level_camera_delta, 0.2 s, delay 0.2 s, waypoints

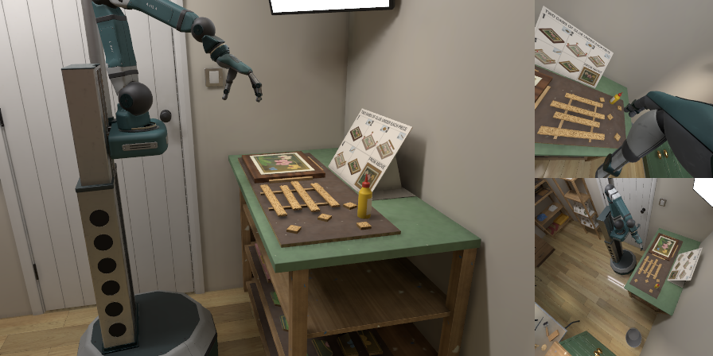R -86 176 1336, 1 100 1, 96 0 -29, 96, tips 15 -12 123, 21 106 124, 4 106 125. Base. Camera 562, 0 32 95, 100 1 0

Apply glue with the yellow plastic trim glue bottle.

R524522487506513491500t500504501i500498501 B500500500
